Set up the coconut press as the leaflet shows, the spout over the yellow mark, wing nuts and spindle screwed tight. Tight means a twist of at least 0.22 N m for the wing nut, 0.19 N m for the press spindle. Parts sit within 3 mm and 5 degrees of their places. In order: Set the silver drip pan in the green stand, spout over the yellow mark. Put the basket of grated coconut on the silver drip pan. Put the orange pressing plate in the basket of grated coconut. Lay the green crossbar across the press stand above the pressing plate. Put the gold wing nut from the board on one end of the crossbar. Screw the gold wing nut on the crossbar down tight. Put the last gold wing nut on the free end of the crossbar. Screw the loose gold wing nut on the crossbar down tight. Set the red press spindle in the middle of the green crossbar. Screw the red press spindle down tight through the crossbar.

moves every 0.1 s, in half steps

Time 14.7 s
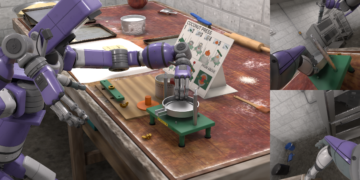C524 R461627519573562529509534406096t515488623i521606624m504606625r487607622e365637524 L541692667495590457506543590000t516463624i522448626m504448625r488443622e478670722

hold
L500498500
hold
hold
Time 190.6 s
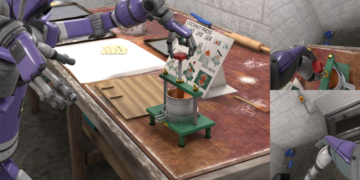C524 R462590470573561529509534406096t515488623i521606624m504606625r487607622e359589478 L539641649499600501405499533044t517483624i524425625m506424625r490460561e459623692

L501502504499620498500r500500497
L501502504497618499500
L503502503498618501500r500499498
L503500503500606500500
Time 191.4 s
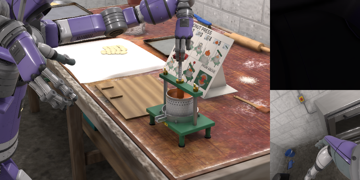C524 R463590470573561529509534406096t515488623i521606624m504606625r487607622e359589478 L539641649500600500513500599045t518483624i524424625m506423625r490458557e477612668

Lt500501500i500499500r500501501
L500502500500494500500t499502500i500499500m500499500
L502502499500468500500t499503500i499499500m500498500
L500502500500438500500t499506500i499496500m500495500r500500501e456544578
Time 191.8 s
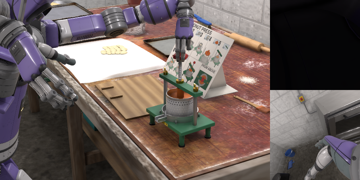C524 R463590470573561529509534406096t515488623i521606624m504606625r487607622e359589478 L540641649500600500506500600049t517486625i524421625m506421626r490459558e476614670

L498500501500418500500t499504500r500500504
L498498501499400498500t498502500i500497500m500498500r500501506
L500500500497390499500r500500506
L499500498497382499500r500500504
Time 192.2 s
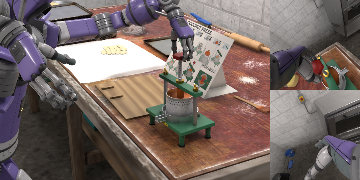C524 R463590470573561529509534406096t515488623i521606624m504606625r487607622e359589478 L540641649500600501443499582057t516489625i524417625m506417626r490460564e464622687

L499500498497382499500
L499498498497384499500r500500501
L499500498497382499500
L500500500499384498500e521488482
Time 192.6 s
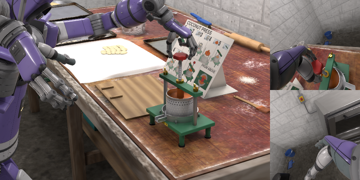C524 R463590470573561529509534406096t515488623i521606624m504606625r487607622e359589478 L539641649499600500401499513057t515489625i524417625m506417626r490460566e459623692

L501500497500380500500t500496500i500504500m500504500
L502498499500380500500t500495500i500505500m500505500
L501500497500396500500i500505500m500505500e554486438
L499500498503440501500t500501500i500505500m500506500
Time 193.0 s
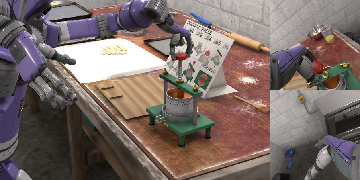C524 R463590470573562529509534406096t515488623i521606624m504606625r487607622e359589478 L540641649501600499422500437049t515486625i524422625m506422626r490460566e468620682

L500498500503476501500t500499500i500501500m500501500
Lt500492499i500502500m500503499r500500499
Lt501484498i499506499m500507498r500500497
L500500500500514500500t501480496i499508498m499509497
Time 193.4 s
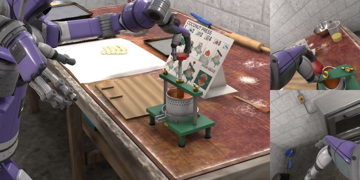C524 R463590470573561529509534406096t515488623i521606624m504606625r487607622e359589478 L540641649500600500429500429046t515484624i524424625m507424625r490460565e470619680

L501502502500556500500i499508499r500500497
L501502502498596501500t501479496i499510499m500512497r500500497e448504562
L499502503500616500500
L499502503500620500500r500500497
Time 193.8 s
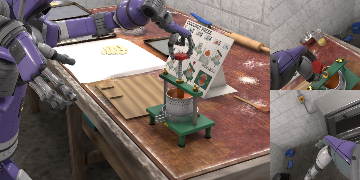C524 R462590470573561529509534406096t515488623i521606624m504606625r487607622e359589478 L540641649500600500403500477044t516484624i523425625m506425625r490460561e462620689

L500502500500620500500t499479496m500510497
L501502502498616501500r500499497
L501502502498618501500
L501502502498618501500
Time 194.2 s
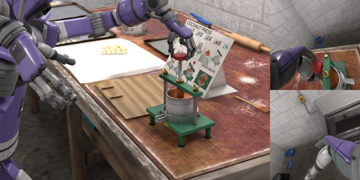C524 R462590470573561529509534406096t515488623i521606624m504606625r487607622e359589478 L539641649500600500418499557044t516484624i524425625m507424625r490459557e459622692

L501502504500618500500t498481496r500499499
L501502502500614500500
L501502502500602500500
L503502503500590500500
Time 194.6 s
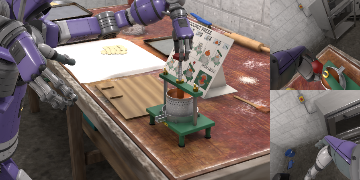C524 R463590470573561529509534406096t515488623i521606624m504606625r487607622e359589478 L539641649500600500482500598044t516483624i524424626m507424625r490458556e471618679

L503502501500572500500t498489499i500506499m500506499
L501500502500540500500t500499500i500502500m500502500
Lt500501500i499500500m500499500
Lt500501500i499499500
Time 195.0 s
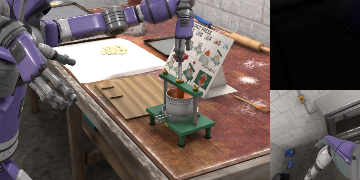C524 R463590470573561529509534406096t515488623i521606624m504606625r487607622e359589478 L539641649500600499515501599047t517484624i524423626m507423626r490458556e477612668

L503502501502488499500t499502500i500499500m500499500
L502502499502458499500t499503500i500498500m500498500e471528560
L500502500500430500500t499505500i500494500m500495500r500501503
L496500501498410501500t499503500m500496500r500501505
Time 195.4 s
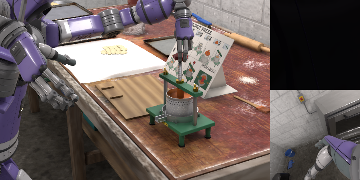C524 R463590470573561529509534406096t515488623i521606624m504606625r487607622e359589478 L540641649500600501488499599053t516488624i524419626m507420626r490458557e472616677

L498498501498398501500i500497500r500501505
L499498498498386501500r500501506
L499500498497382499500i500501500
L499500498497384499500
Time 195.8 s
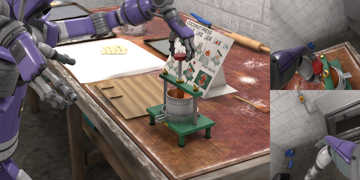C524 R463590470573561529509534406096t515488623i521606624m504606625r487607622e359589478 L540641649499600501423499564057t516489624i524417626m507417625r490460564e460621691

L499500498499382498500r500500501
L499498498499384498500r500500501e507488495
L501500497499384498500
L502500499500382500500t500495500i500504500m500505500
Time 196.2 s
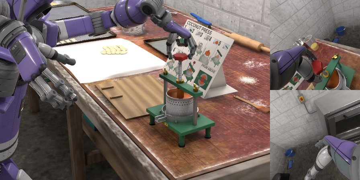C524 R463590470573561529509534406096t515488623i521606624m504606625r487607622e359589478 L539641649500600500401500485057t515489624i524417626m507417625r490460566e461620691

L502500499500382500500
L500498500500406500500t499495500i500505500m500505500
L499500498501452502500t500501500i500505500m500505500
L500500500501510502500t500499500i500501500m500501500e496494506
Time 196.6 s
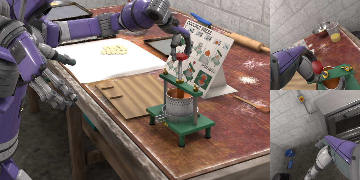C524 R463590470573562529509534406096t515488623i521606624m504606625r487607622e359589478 L540641649501600499428500430048t514486624i524423626m507423626r490460566e470619681

L500502500501568502500t501491499i499503499m499504499r500500499
L498502501500604500500t501483498i499506499m499507498r500500497
L498502501500618500500t501480496i499508498m500509497
L499502503500620500500r500500497
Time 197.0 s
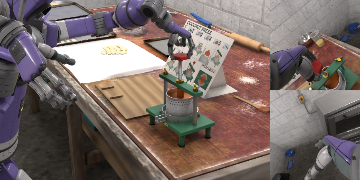C524 R462590470573561529509534406096t515488623i521606624m504606625r487607622e359589478 L539641649500600500401500483044t516483624i523424625m506424625r490460563e461620690

L501502502500620500500t499480496i499511498m500512497r500500497e470502528
L501500502498618501500
L501500504498618501500r500500497
L501500504497618499500
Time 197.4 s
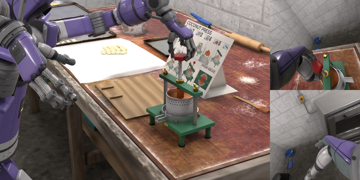C524 R463590470573561529509534406096t515488623i521606624m504606625r487607622e359589478 L539641649499600501421499561044t516483624i523425625m506424625r490460560e459621692

L501500504497620499500r500499497
L503500501498612501500
L503502501500598500500
L503502501500586500500t497481496i499510498m500511497r500499499
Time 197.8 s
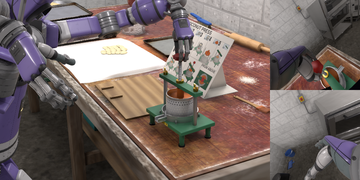C524 R463590470573561529509534406096t515488623i521606624m504606625r487607622e359589478 L539642649500600500486500599044t517483624i524424625m506424625r490459557e471617678

L501500502500564500500t498491499i500505500m500505499
L501500502500530500500t500501500i500501500m500501500r500500501
Lt500501500i500499500m500499500r500501501
Lt499502500i499499500m500499500
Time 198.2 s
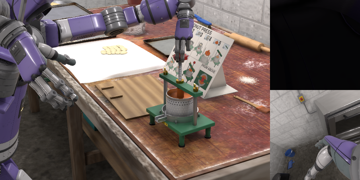C524 R463590470573561529509534406096t515488623i521606624m504606625r487607622e359589478 L539641649500600500514500599047t518484624i524423625m506423626r490459558e477612668

L503500501500480500500t499502500i499498500m500498500
L502500499500448500500t500503500i500497500m500497500e463532567
L498502501500424500500t499504500i500495500m500495500r500501503
L496500501498408501500r500501506
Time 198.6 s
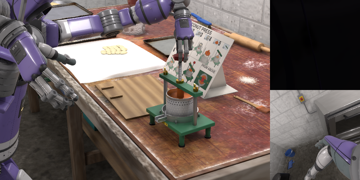C524 R463590470573561529509534406096t515488623i521606624m504606625r487607622e359589478 L540641649500600501484499599054t517487624i524419625m506419626r490459558e471617679

L498502501498392501500t498502500i500498500r500501506
L499498498497384499500r500500504
L499500496497382499500r500500503e450502550
L499500496497384499500
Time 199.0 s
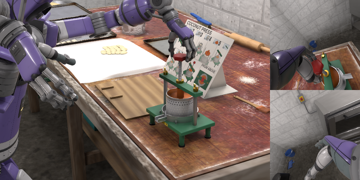C524 R463590470573561529509534406096t515488623i521606624m504606625r487607622e359589478 L540642649499600501418499558058t515489624i524417625m506417626r490460565e459621692

L499500498497384499500
L502498499499382498500
L502498499500382500500t500498500i500502500m500502500
L501500497500382500500t500495500i500505500m500505500e552488449
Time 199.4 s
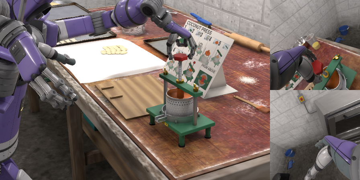C524 R463590470573561529509534406096t515488623i521606624m504606625r487607622e359589478 L539642649500600500402500479057t515489624i524417625m506417626r490460566e461620690

L501500497500386500500t500495500m500505500
L499500498502418499500t500495500i500505500m500505500
Lt500501500i500505500m500505500
L499500503501492502500t500497500i500501500m500502499
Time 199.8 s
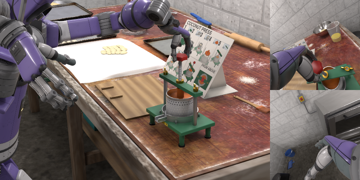C524 R463590470573561529509534406096t515488623i521606624m504606625r487607622e359589478 L540641649501600500429501430048t515486624i524423626m506423626r490460566e469618681

Lt501489498i500503499m500505498r500499498
L500500500501502502500t501480497i499507499m500507498r500500497
L500500500501538502500t501480497i499508499m500508498r500500497
L500502500500582500500t501479497i499510499m500510498r500500497
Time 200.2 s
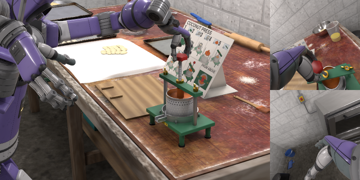C524 R463590469573561529509534406096t515488623i521606624m504606625r487607622e359589478 L540642649500600500423500436045t515484624i523424625m506424625r490460563e468618682

L501502502500610500500t502479496r500500497e442504564
L501502502500616500500i499510498r500500497
L500502500498618501500t500479496r500500497
L500502500498620501500
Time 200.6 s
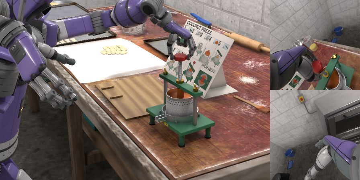C524 R463590470573561529509534406096t515488623i521606624m504606625r487607622e359589478 L539642649499600501401499511044t516484624i524425625m506425625r490460559e459619693

L501502502498618501500t500480496r500499497
L501502502497620499500
L501502502497620499500
L501502502498620501500r500499499
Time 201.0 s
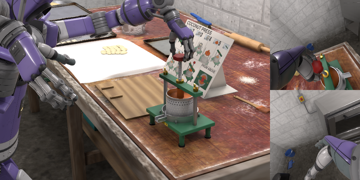C524 R463590470573561529509534406096t515488623i521606624m504606625r487607622e359589478 L539642649500600500441500581044t516483624i524424625m506424625r490459557e462621689

L501502502500608500500
L503502501500592500500t498481496r500498499
L503502501500580500500t498485497i499508499m500508498r500499500
L500500500500554500500t499494500i500503500m500503500
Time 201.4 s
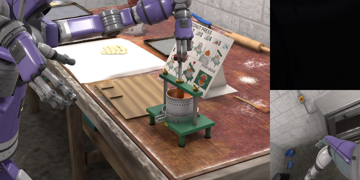C524 R462590470573561529509534406096t515488623i521606624m504606625r487607622e359589478 L540642649500600499505501600044t517483624i524424625m506424625r490457556e475614672

Lt500501500i499500500m499500500r500501500
Lt500501500i500499500m500499500r500501500
L501502502503496501500t500502500i500498500m500498500
L501502502503470501500t500502500i500498500m500498500
